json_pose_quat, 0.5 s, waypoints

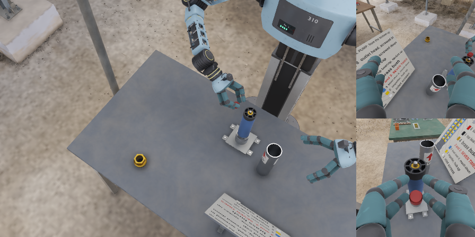R 369 -63 276, 11 86 -50, 99 -13 0, 20, tips 19 -18 131, 19 19 131, -19 20 131, -19 -19 131. L 502 262 436, 50 -71 -50, -82 -57 0, 112, tips 19 66 131, 19 -66 131, -19 -66 131, -19 66 131. Base. Camera 1036 175 1477, -35 -29 -89, -59 81 -3
{"right": {"position": [0.369, -0.063, 0.276], "rotation": [0.329, -0.650, -0.573, -0.375], "gripper": 0.020, "thumb": [0.019, -0.018, 0.131], "index": [0.019, 0.019, 0.131], "middle": [-0.019, 0.020, 0.131], "ring": [-0.019, -0.019, 0.131]}, "left": {"position": [0.502, 0.262, 0.436], "rotation": [0.231, 0.769, -0.399, 0.442], "gripper": 0.112, "thumb": [0.019, 0.066, 0.131], "index": [0.019, -0.066, 0.131], "middle": [-0.019, -0.066, 0.131], "ring": [-0.019, 0.066, 0.131]}, "base": [0.000, 0.000, 0.000]}

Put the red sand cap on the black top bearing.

{"right": {"position": [0.369, -0.062, 0.327], "middle": [-0.019, 0.019, 0.131], "ring": [-0.019, -0.017, 0.131]}, "left": {"position": [0.502, 0.262, 0.486]}}
